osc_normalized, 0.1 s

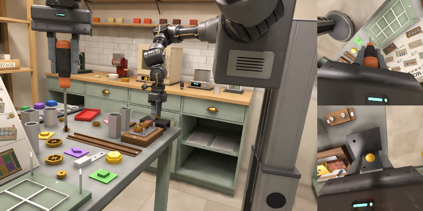R 374 -234 56, 0 0 -100, -22 -98 0, 50. L 460 400 329, 0 0 -100, 93 37 0, 29. Base. Camera 161 867 388, 18 -95 -24, -98 -20 7

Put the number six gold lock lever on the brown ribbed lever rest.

[0.001, 0.018, 0.083, 0.001, 0.000, 0.048, 0.09, 0.000, 0.000, 0.000, 0.000, 0.000, 0.000, 1.00, 0.000, 0.000, 0.000]
